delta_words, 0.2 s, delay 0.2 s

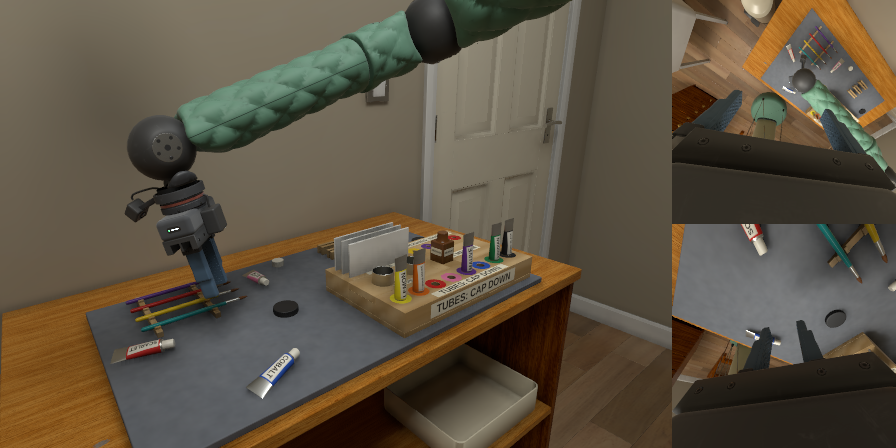R -192 279 591, 23 97 -1, 3 0 100, 35. L -306 -221 533, 0 100 0, 45 0 89, 110. Camera 403, -1 31 95, 100 3 0

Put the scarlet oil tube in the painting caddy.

R left 85 down 18 near 8 tipaway 1 ccw 10 tipright 18 L right 0
